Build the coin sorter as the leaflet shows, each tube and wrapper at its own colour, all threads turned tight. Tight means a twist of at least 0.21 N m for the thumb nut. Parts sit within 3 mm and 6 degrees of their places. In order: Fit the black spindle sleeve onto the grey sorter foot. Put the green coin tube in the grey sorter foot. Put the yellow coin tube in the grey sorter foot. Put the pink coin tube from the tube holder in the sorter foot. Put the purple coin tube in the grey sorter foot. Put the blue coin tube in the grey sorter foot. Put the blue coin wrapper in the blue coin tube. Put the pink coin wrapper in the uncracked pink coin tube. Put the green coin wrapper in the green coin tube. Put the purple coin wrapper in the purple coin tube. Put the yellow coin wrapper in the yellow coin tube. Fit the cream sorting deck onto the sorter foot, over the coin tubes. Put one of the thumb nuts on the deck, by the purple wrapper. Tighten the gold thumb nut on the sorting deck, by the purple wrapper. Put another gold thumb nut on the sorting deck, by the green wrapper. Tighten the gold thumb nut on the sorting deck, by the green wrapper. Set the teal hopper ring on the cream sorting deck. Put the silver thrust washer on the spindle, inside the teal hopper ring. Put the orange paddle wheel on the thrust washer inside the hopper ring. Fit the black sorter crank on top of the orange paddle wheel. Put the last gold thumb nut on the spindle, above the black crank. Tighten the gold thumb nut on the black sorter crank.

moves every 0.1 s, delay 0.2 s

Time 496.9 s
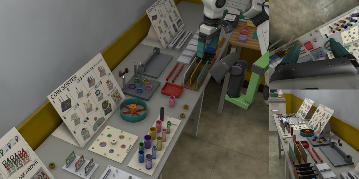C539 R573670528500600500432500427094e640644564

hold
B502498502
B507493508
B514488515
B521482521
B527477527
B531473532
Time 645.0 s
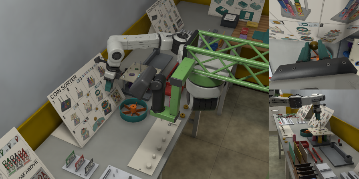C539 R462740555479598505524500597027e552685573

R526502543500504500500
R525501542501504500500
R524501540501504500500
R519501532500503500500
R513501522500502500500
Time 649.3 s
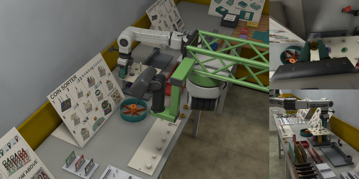C539 R479747590494600502533500594028e565689574

hold
hold
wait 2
R500500500500498500500
R500500500500495500484
R500500500500494500500
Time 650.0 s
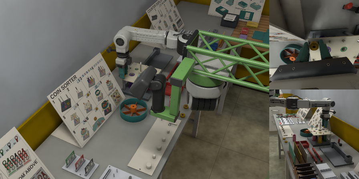C539 R479747590500600500533500594034e560687574

hold
R500500500500509500500
R500500500500524500500
R500500500500539500500
R500500500500548500500
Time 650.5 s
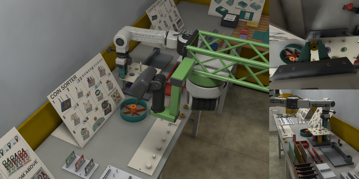C539 R479747590500600500537500593026e560687574

R500500500500552500500
R500500500500553500500
R500500500500554500500
R500500500500554500500
R500500500500553500500
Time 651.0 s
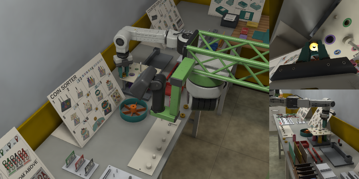C539 R479747590500600500596500528026e559686573

R500500500500553500500
R500500500500554500500e500500500
R499500500500554500500
R499500500500553500500
R499500500501551500510
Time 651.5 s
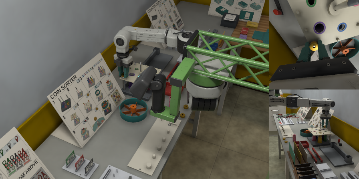C539 R479747590500600500575500434026e560685573

R499500500501544500506
R500500500500531500500
R500500500500505500500
R500500500500479500500
R500499500500459500500
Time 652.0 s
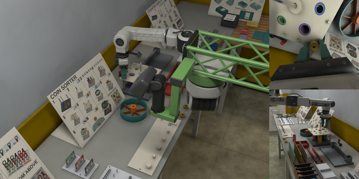C539 R479747590500600500511500401032e559683573

R500499500500448500500
R501500500500443500500
R501500500500442500500
R500499500500442500500
R499499500500442500500
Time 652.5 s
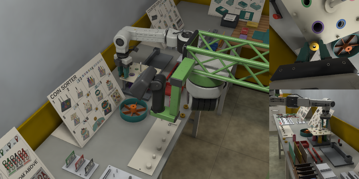C539 R479747590500600500582500443032e559684573

R500500500500442500500
R500500500500442500500
R500500500500442500500
R500500499500444500486e502506500
R501500499500453500500
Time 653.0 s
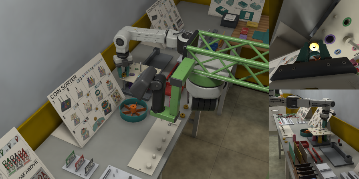C539 R479747590500600500589500545032e559686573

R500499500500466500500
R500499500500493500500
R500499500500521500500
R500499500500541500500
R500499500500553500500
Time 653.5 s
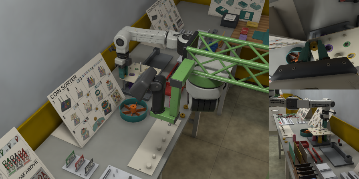C539 R479747590500600500555500583025e560687573

R500499500500557500490
R500499500500558500500
R500499500500558500500
R500499500500558500500e501499500
R500499500500558500500
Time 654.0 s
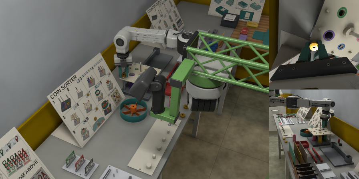C539 R479747590500600500600500500025e560686573

R500499500500558500500
R500499500500558500500
R500499500500556500510
R500499500501547500507
R500499500500536500500e500499500
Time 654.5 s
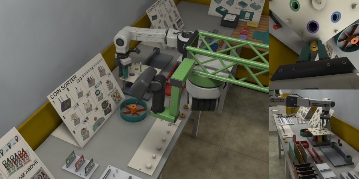C539 R479747590500600500547500412025e560684573

R500499500500521500500
hold
hold
R500500500
hold
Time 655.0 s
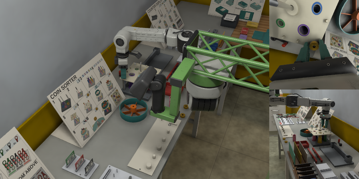C539 R479747590500600500505500400032e559683573

hold
R500500500500486500500
R500500500500471500500
R500499500500457500500
R501499500500448500500
R501500500500444500500
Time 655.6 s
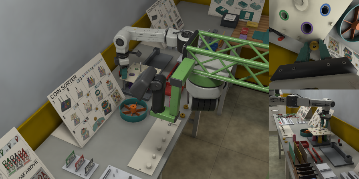C539 R479747590500600500533500406032e559684573

R500500500500442500500
R499499500500442500500
R500499500500442500500
R500500499500442500500
R500500499500442500500
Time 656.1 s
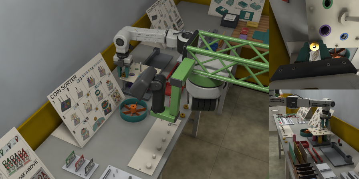C539 R479747590500600500598500482032e559685573

R500500500500442500500
R501500500500444500486
R500499500500453500500
R500499500500466500500
R500499500500493500500
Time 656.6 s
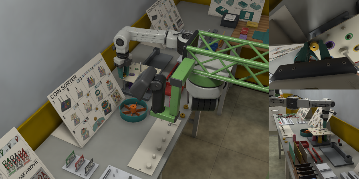C539 R479747590500600500565500576032e559686573

R500500500500521500500
R500500500500541500500e502502500
R500500500500552500500
R500500500500557500490
R500500500500558500500
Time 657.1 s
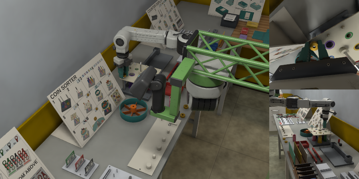C539 R479747590500600500580500560026e559687574

R500500500500558500500
R500500500501558500500
R500500500501558500500
R500500500500558500500
R499500500500558500500
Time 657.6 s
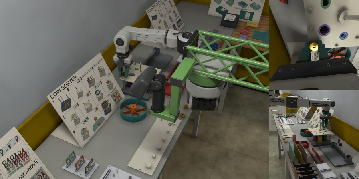C539 R479747590500600500591500458026e559685573

R499500500500556500510e499501500
R499500500500548501506
R500500500500534501500
R500500500500507500500
R500499500500479500500
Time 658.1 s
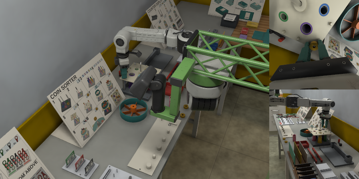C539 R479747590500600500517500401032e559684573

R500499500500459500500
R500500500500448500500
R500500500500443500500
R500500500500442500500
R500500500500442500500
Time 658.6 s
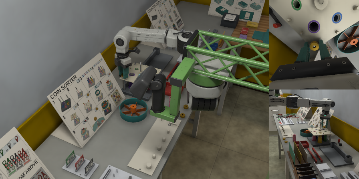C539 R479747590500600500568500426032e559685573

R500500500500442500500
R501499500500442500500
R501499500500442500500
R500500499500442500500
R500500499500444500486
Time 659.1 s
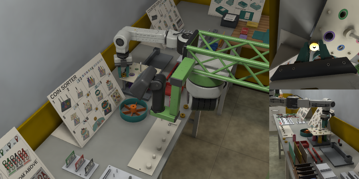C539 R479747590500600500597500525032e559686573

R500499500500453500500
R500499500500466500500
R500500500500493500500
R500500500500520501500
R500500500500541501500
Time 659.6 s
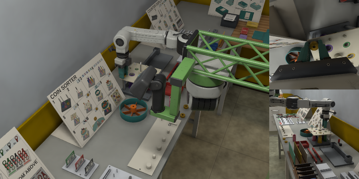C539 R479747590500600500549500587026e559687574

R500500500500553500500e501502500
R500500500500557500500
R500500500500558500490
R500500500500558500500
R500500500500558500500
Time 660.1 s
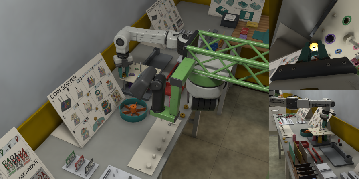C539 R479747590500600500598500522025e560687574

R500500500500558500500
R500500500500558500500
R500500500500558500500
R500500500500556500510
R499500500500548500507
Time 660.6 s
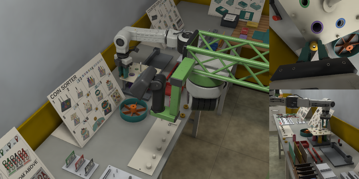C539 R479747590500600500573500432025e560685573

R499500500500536500500
R499500500500520500500
R500500500500507500500
hold
hold
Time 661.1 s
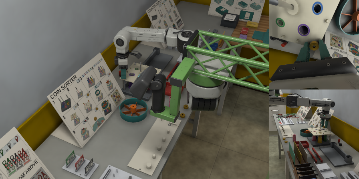C539 R479748590500600500505500400032e559683573

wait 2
R500500500500486500500
R500500500500471500500
R500499500500458500500
R500499500500448500500
R500500500500443500500
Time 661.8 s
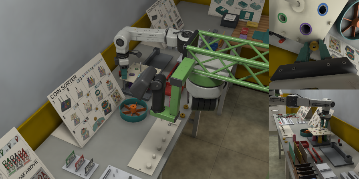C539 R479748590500600500526500403032e559684573

R500500500500442500500e499507501
R500499500500442500500
R500500500500442500500
R500500499500442500500
R500499500500442500500
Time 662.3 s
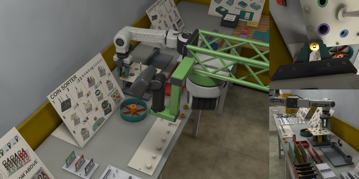C539 R479747590500600500596500472032e559686574

R500499500500442500500
R500500500500444500486
R500500500500453500500
R500500500500466500500
R500499500500493501500
